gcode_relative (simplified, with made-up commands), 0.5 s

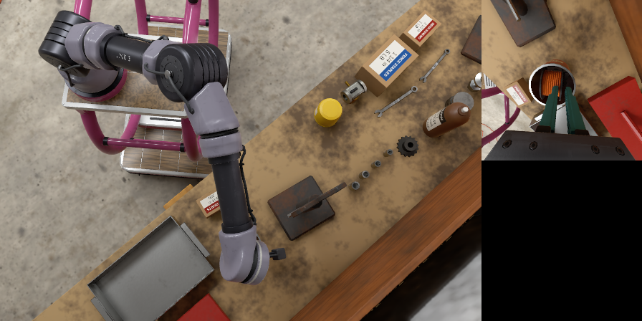R 712 385 155, 0 0 -100, 100 9 0, 13. Camera 666 369 1238, -18 -1 -98, -8 100 1

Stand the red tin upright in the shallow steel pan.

G91 G1 X-2.7 Y-0.8 Z31.4 A1.9 B0.1 C0.0 S18.5
